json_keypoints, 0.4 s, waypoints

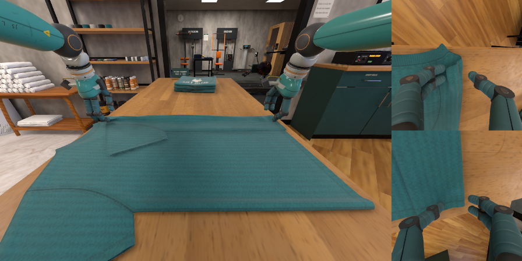R 687 -287 42, 33 1 -95, 95 -2 33, 43, tips 0 -31 146, 12 29 147, -12 29 147. L 684 331 39, 31 1 -95, 95 -1 31, 43, tips 0 31 145, 12 -29 146, -12 -29 146. Base. Head 0 30. Camera 199 0 244, 87 0 -50, 0 -100 0
{"right": {"points": [647.9, -288.1, 155.4, 657.0, -286.1, 31.6, 716.9, -287.3, 52.2], "thumb": [0.0, -31.1, 145.6], "index": [11.5, 29.4, 146.9], "middle": [-11.5, 29.4, 146.6]}, "left": {"points": [646.3, 329.8, 153.4, 713.5, 331.0, 49.1, 653.7, 331.8, 29.6], "thumb": [0.0, 30.8, 145.4], "index": [11.5, -29.3, 146.5], "middle": [-11.5, -29.2, 146.4]}, "base": [0.0, 0.0, 0.000], "head": [0.001, 0.525]}

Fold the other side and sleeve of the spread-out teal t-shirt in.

{"right": {"points": [653.9, -288.1, 155.4, 663.3, -286.1, 31.7, 722.6, -287.3, 52.1], "thumb": [0.0, -30.9, 145.6], "index": [11.5, 30.2, 147.1], "middle": [-11.5, 29.7, 146.5]}, "left": {"points": [651.2, 329.7, 153.7, 717.7, 331.0, 48.9, 657.5, 331.8, 29.8], "thumb": [0.0, 31.1, 145.5], "index": [11.5, -29.7, 146.5], "middle": [-11.5, -29.4, 146.5]}, "base": [-0.3, 0.0, 0.000], "head": [0.004, 0.525]}
